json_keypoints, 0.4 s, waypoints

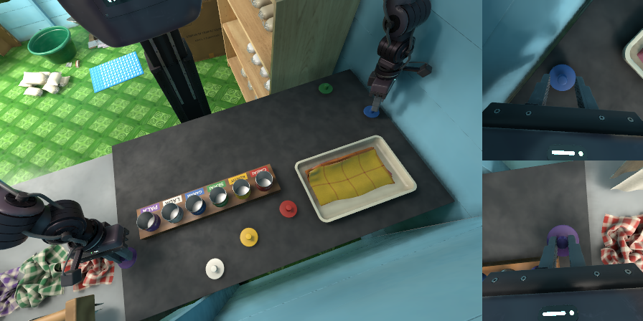R 503 -317 94, 30 -4 -95, -12 -99 0, 17. L 369 606 58, 21 13 -97, 52 -86 0, 39. Base. Camera 654 14 693, -41 10 -91, 40 91 -8
{"right": {"points": [466.3, -312.3, 208.7, 504.7, -298.5, 94.3, 500.3, -335.0, 94.4]}, "left": {"points": [343.9, 590.0, 174.1, 384.7, 580.4, 57.7, 353.9, 631.3, 58.0]}, "base": [0.0, 0.0, 0.000]}

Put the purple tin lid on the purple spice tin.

{"right": {"points": [435.4, -288.4, 236.1, 472.2, -276.6, 121.5, 470.0, -306.1, 121.6]}, "left": {"points": [344.0, 590.0, 174.0, 384.8, 580.5, 57.7, 354.1, 631.3, 57.9]}, "base": [0.0, 0.0, -0.001]}
